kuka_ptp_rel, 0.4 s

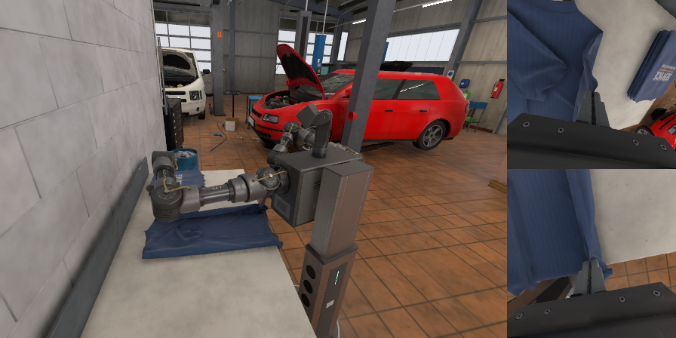R joints 105 -14 -108 119 -55 -11 -33, 319 109 76, 8 27 -96, 96 -28 0, 3. L joints 129 93 -111 109 -82 8 1, 417 562 174, 38 -19 -90, 87 -25 42, 3. Torso joints 701. Base. Camera -650 736 805, 79 -46 -40, -49 -87 4

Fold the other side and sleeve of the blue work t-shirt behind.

R: PTP_REL {A1 -1.02, A2 -1.18, A3 -0.14, A4 2.56, A5 0.25, A6 -4.43, A7 2.89}
R: GRIP(5.3)
L: PTP_REL {A1 -9.31, A2 9.48, A3 10.74, A4 3.74, A5 0.40, A6 1.17, A7 -5.60}
L: GRIP(5.8)
